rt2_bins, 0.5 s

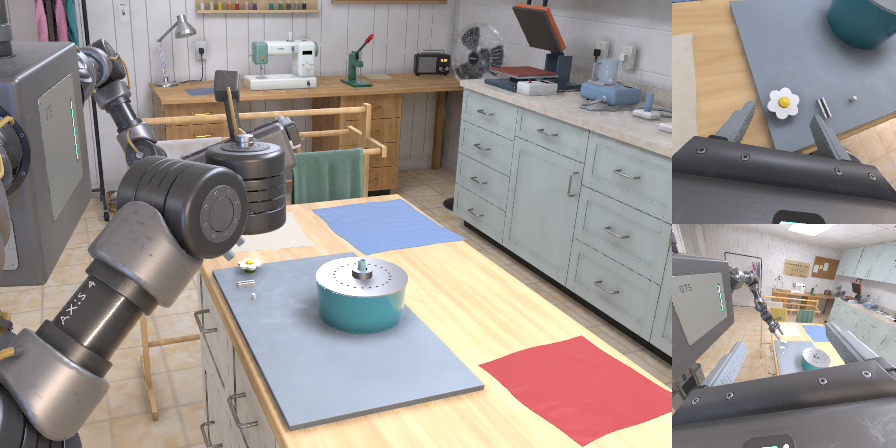R 378 -221 500, -4 100 -7, 93 6 36, 110. L 374 485 70, 67 -20 -71, -29 -96 0, 78. Base. Camera 372 -1037 713, 15 92 -36, 99 -15 2

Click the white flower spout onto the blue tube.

0 128 128 128 128 128 128 0 138 125 117 128 128 128 75 128 128 128
